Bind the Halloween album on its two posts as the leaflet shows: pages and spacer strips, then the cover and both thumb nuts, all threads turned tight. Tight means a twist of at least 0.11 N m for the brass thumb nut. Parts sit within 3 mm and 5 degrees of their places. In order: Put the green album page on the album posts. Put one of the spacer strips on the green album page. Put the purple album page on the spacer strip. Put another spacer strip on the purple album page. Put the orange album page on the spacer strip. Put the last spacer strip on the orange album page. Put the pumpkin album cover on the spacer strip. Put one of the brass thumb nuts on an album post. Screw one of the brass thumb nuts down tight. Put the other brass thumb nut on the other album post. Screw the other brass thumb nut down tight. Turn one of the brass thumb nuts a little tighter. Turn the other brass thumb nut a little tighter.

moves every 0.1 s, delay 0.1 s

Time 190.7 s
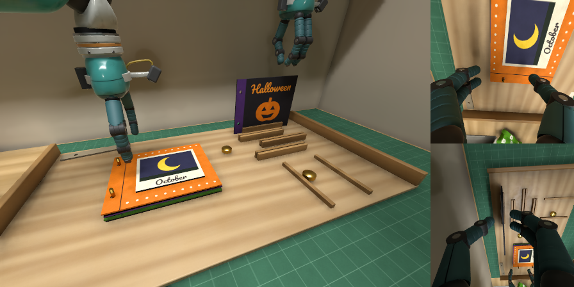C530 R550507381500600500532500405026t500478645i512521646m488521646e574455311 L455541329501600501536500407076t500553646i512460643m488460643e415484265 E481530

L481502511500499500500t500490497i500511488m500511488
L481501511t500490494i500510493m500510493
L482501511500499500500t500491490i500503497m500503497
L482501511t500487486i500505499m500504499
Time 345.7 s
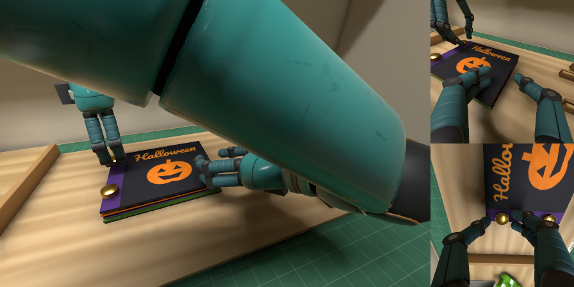C530 R452544326500600500559500419033t500473646i512523646m488523646e520470301 L500547319434536566571500571038t500528646i512473647m488473646e477486267 E481530

R500501500499450501500t500502500
R500501500499451501500
R500501500500450501500
R500501500500451501500
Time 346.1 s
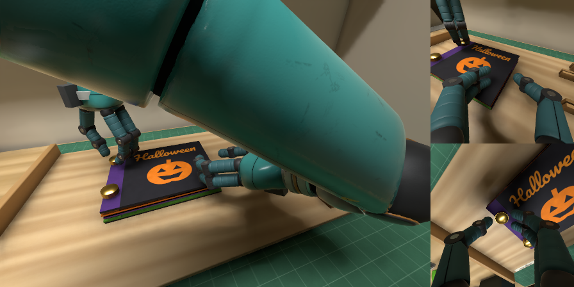C530 R452544326500600500598500481031t500475645i512523646m488523646e520471301 L500547319434537566571500571038t500528646i512473647m488473646e477486267 E481530

R500501500500450500500
R500502500500450500500
R500503500500450501500
R500504501500454501500
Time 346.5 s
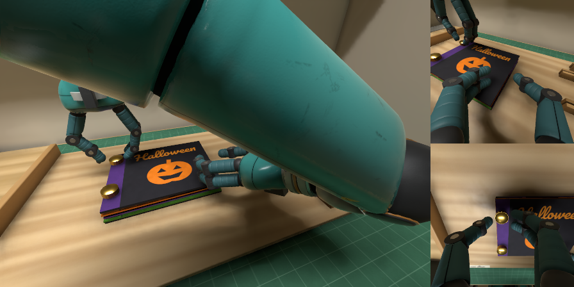C530 R452544326500600500584500554031t500475645i512523646m488523646e520472301 L500547319434537566571500571038t500528646i512473647m488473646e477486267 E481530

R500503501500472500500
R500501500499490500500
Lm500499502
R500501500500500500500
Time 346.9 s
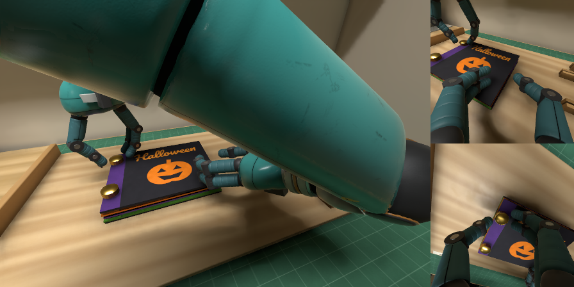C530 R452545326500600500568500574031t500475645i512523646m488523646e520472301 L500547319434537566571500571038t500528646i512473647m488473647e477486267 E481530

hold
hold
Lm500498500
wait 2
R499501501
hold
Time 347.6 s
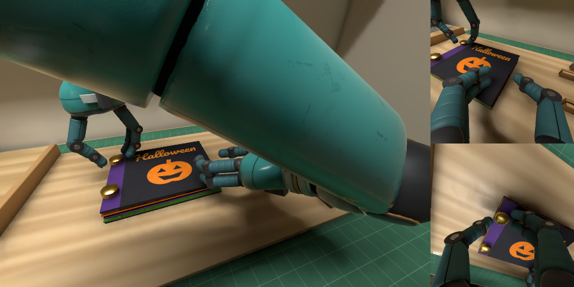C530 R452545326500600500568500574031t500475645i512523646m488523646e520472300 L500547319434536566571501571038t500528646i512473647m488473647e477486267 E481530

hold
hold
R500501501t500505500i500496500m500495500
R500502501
R500503501t500505500i500496500m500495500
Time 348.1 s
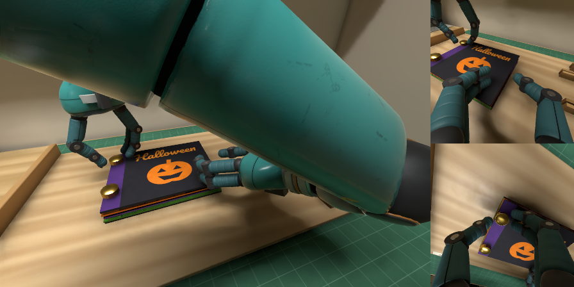C530 R452545326500600500568500574027t500477646i512522646m488521647e520472300 L500547319434536566571500571038t500528646i512473647m488473647e477486267 E481530

Rt500505500i500496500m500495500
Rt500501500i500496500m500495500
R500501501t500499500i500496500m500495500
Ri500496500m500499500
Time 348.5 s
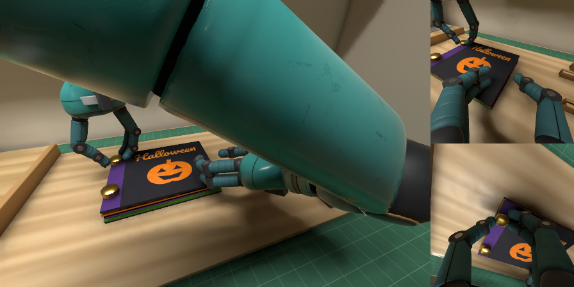C530 R452546326500600500568500574019t500480646i512517646m488516647e520473300 L500547319434536566571500571038t500528646i512473647m488473647e477486267 E481530

R500501500500503500500i500496500m500501500
R500501500500519500500i500496501
R500500500500537500500t500505498i500497499m500496498
R500500500500545499500t500515494i500491496m500488496
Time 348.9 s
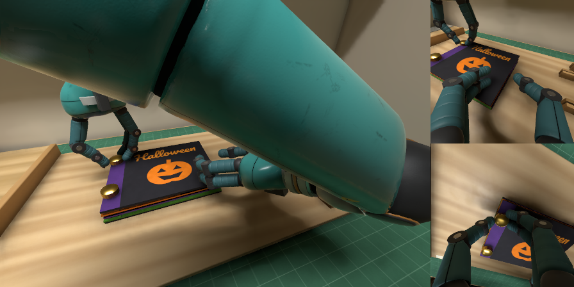C530 R452546326500600500581500558019t500479646i512513647m488516647e520473300 L500547319434536566571501571038t500528646i512473647m488473647e477486267 E481530

R500500500500545499500t500523490i500485493m500482493
R500500500500546499500t500524489i500484492m500480492
R500500500500543499500t500525488i500482491m500479490
R500501499500526500500m500478490
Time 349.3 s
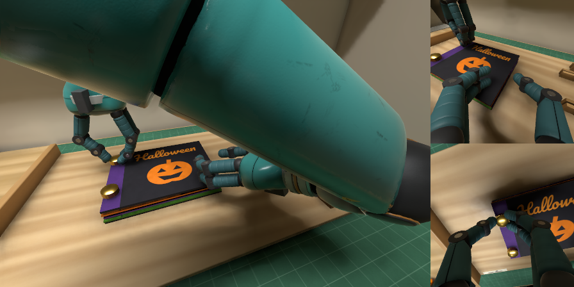C530 R452545326500600500600500494011t500485643i512510645m488515647e519472300 L500547319434537566571501571038t500528646i512473647m488473647e477486267 E481530

R499504499500510500500t500516492i500486493m500481492 Lm500499500
Rt500517492
Rt500518491i500485493m500480491
hold
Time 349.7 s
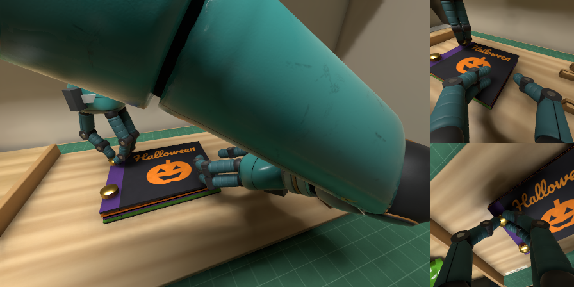C530 R452545327500600501598500478005t500489642i512509645m488513646e519472300 L500547319434536566571501571038t500528646i512473647m488473646e477486267 E481530

Rt500511495i500492496m500487495
Rt500498501i500505500m500500499
Rt500488503i500514501m500509500
Rt500486504i500516502m500511501
R500503499t500483504i500513502m500510501
Rt500482505i500505501m500505501
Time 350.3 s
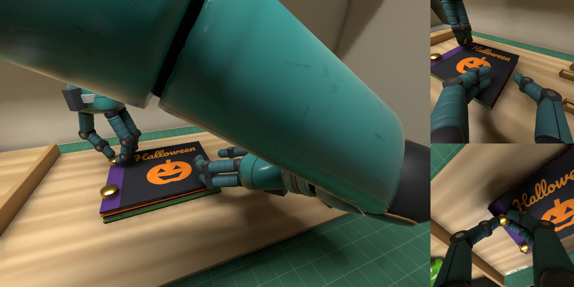C530 R452545327500600501597500478018t500486642i512521646m488521646e520472301 L500547320434536566571501571038t500528646i512473647m488473646e477486267 E481530

R499501499t500482504m500501500 Lm500500501
R499496501500496500500t500497501
R500495501500477500500t500504499
R500498500499456500500t500506499
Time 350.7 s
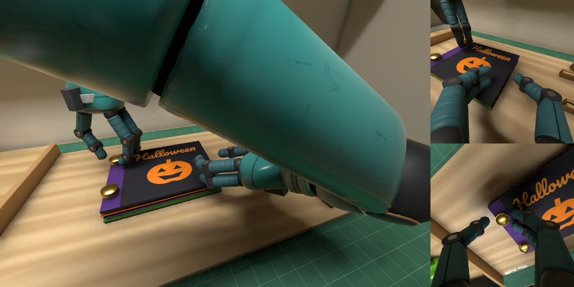C530 R452544326500600500599500484037t500470646i512524647m488524647e520471300 L500547319434536566571501571038t500528646i512473647m488473647e477486267 E481530

R500499500499447501500
R500501501500446501500
R500501501500446501500
R499501500499445501500
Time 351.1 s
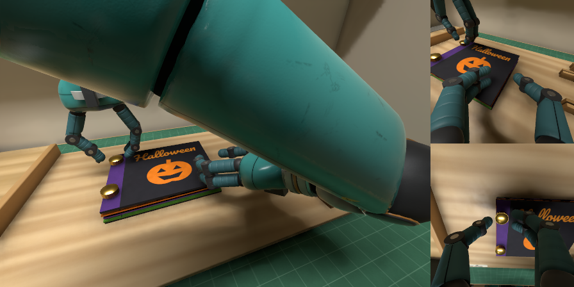C530 R452544326500600501580499559032t500475646i512524647m488524647e520472301 L500547319434536566571500571038t500528646i512473647m488473647e477486267 E481530

R500500500499446501500
R500500500500445501500
R500501501500445501500
R500501501500446500500
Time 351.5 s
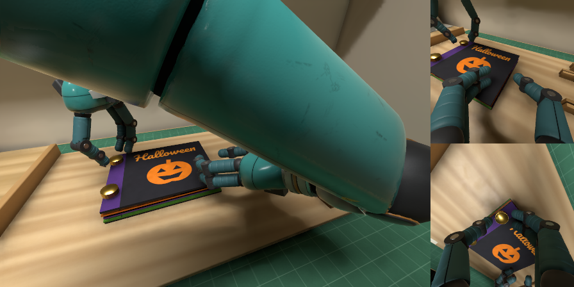C530 R452544326500600500511500599032t500475646i512524647m488524647e520472301 L500547319434536566571500571038t500528646i512473647m488473647e477486267 E481530

R500502500500445500500
R500502500500446501500
R500503500499446501500
R500503501500449500500
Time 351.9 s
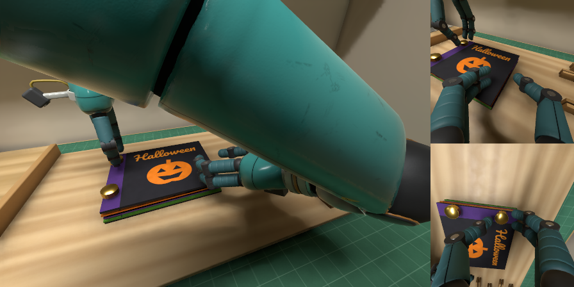C530 R452544326500600501434499575032t500475646i512524647m488524647e520473301 L500547319434536566571500571038t500528646i512473647m488473647e477486267 E481530

R500502500500468500500
R500501500500489500500
Lm500499500
hold
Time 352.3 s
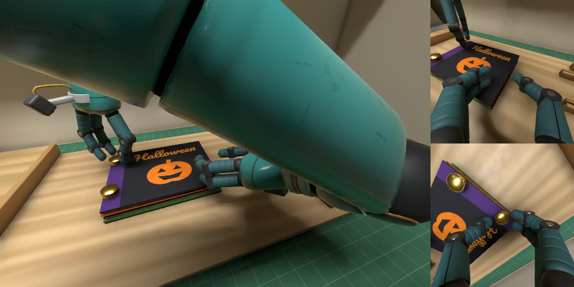C530 R452545326500600501410500545032t500475646i512524647m488524647e520473300 L500547319434536566571501571038t500528646i512473647m488473647e477486267 E481530

hold
R500500500
R500501500
R501504500
R501508500
R500506500
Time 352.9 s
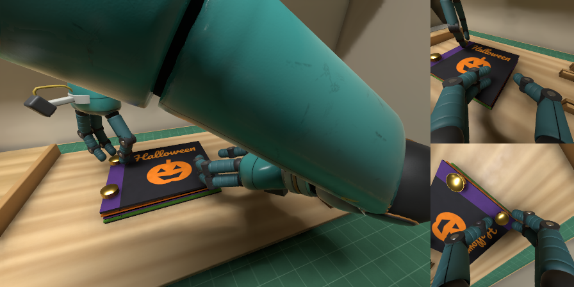C530 R452546326500600501411500545032t500475646i512524647m488524647e520474300 L500547319434536566571500571038t500528646i512473647m488473646e477486267 E481530

hold
Rt500501500
Lm500500501
hold
R500503500m500500501
Rt500505500i500496500m500497501
R500502500i500495500m500496500
R500501500t500505500i500495500m500495500
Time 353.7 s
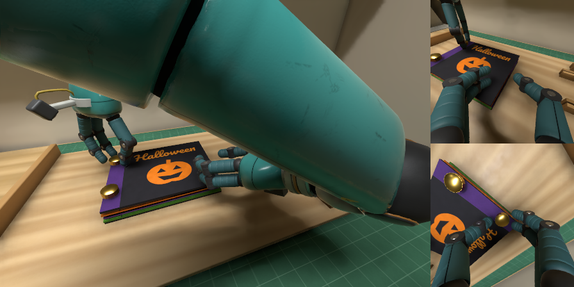C530 R452546326500600501411500545028t500477646i512522647m488523647e520474300 L500547319434536566571501571038t500528646i512473647m488473647e477486267 E481530

R501500500t500505500i500495500m500495500
Rt500500499i500495500m500500501
Rt500499500i500495500m500502500
Rt500501500i500499500m500499500
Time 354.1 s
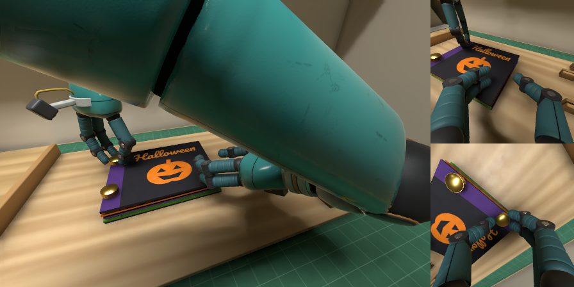C530 R452546326500600501411500545022t500479645i512517647m488520647e520474301 L500547319434536566571501571038t500528646i512473647m488473647e477486267 E481530

Rt500512496i500493497m500492497
Rt500518494i500488495m500486496 Lm500499500
Rt500513495i500491496m500491497
Rt500514494i500489495m500492497
Rt500517493i500487495m500490497
Rt500519491i500485494m500488495
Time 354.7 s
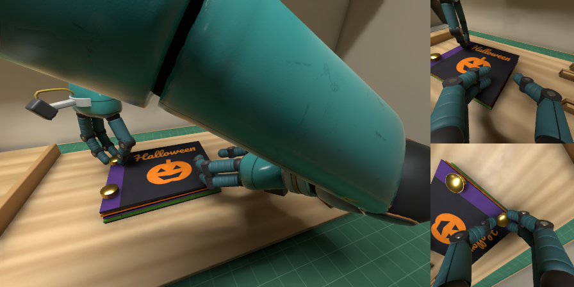C530 R452546326500600501411500545015t500483645i512515646m488515645e520474301 L500547319434536566571500571038t500528646i512473647m488473646e477486267 E481530

Rt500522490i500483493m500486495
Rt500524488i500481492m500484493
R499500501500502500500t500525487m500483493
R499500501500514500500
R499499501500528500500
R500500501500534500500 Lm500500501
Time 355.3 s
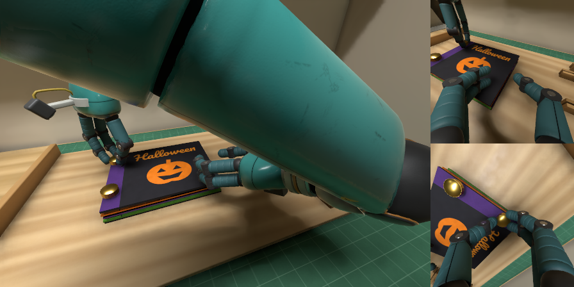C530 R452546326500600501422500563014t500484645i512514646m488515645e520474300 L500547320434536566571500571038t500528646i512473647m488473646e477486267 E481530

R500500501500532500500
R500500500500520500500
hold
R500500501500502500500m500481492
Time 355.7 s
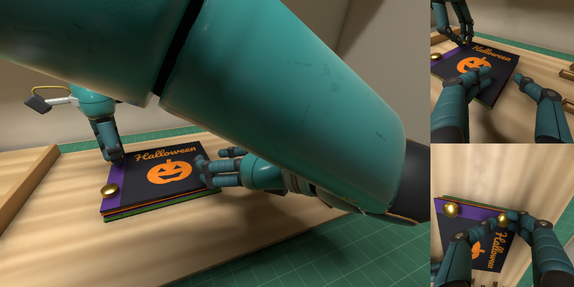C530 R452546326500600501444499583014t500484644i512514646m488516646e520474301 L500547319434536566571500571037t500528646i512473647m488473647e477486267 E481530

hold
hold
R500500501500515500500 Lm500499500
R500500501500529500500
